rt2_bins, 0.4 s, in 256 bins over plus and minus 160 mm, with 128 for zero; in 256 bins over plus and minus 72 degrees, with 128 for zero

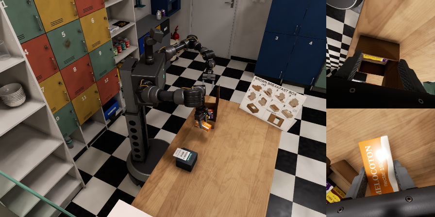R 480 -217 140, 20 -9 -98, -49 -87 -2, 48. L 487 248 145, 0 -58 -81, 100 1 0, 70. Base. Camera 474 -1444 1305, -18 75 -64, 98 20 -3

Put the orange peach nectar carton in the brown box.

0 136 216 120 124 123 163 151 128 128 128 128 128 128 92 128 128 128
